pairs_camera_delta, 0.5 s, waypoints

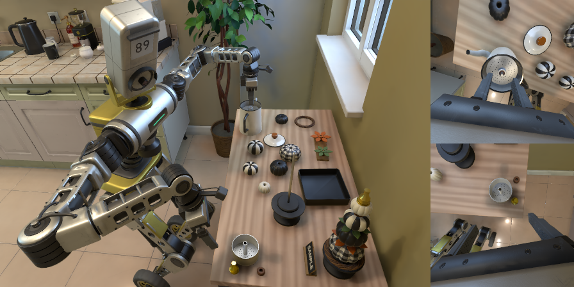R -13 231 785, 37 70 61, 13 61 -78, 108. L 164 -204 1296, 8 78 62, -2 63 -78, 42. Base. Camera 831, -8 -78 -62

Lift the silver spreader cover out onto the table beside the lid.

R: position x=+0 y=+0 z=+0 rotation rx=+0.0 ry=+0.0 rz=+0.0 | L: position x=+3 y=+33 z=+26 grip=-11 | base forward=+0 left=+0 turn_left=+0.0
